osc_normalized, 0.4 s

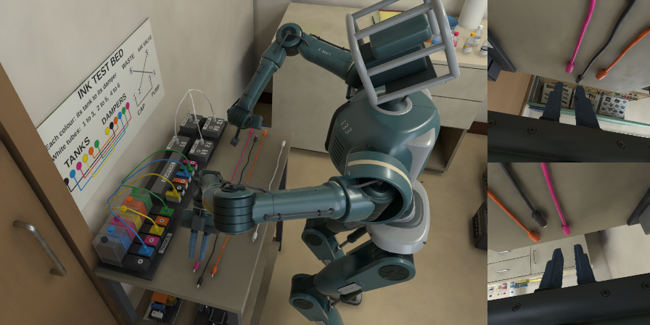R 458 -255 52, 0 -71 -70, 100 1 0, 18. L 452 332 52, -1 71 -70, -100 -1 0, 19. Base. Camera 142 836 986, 22 -67 -71, -96 -28 -3

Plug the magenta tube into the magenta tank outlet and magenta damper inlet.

[0.013, 0.000, -0.195, 0.000, 0.000, 0.000, 0.70, 0.023, -0.001, -0.192, 0.000, 0.000, -0.007, 0.70, 0.000, 0.000, 0.000]
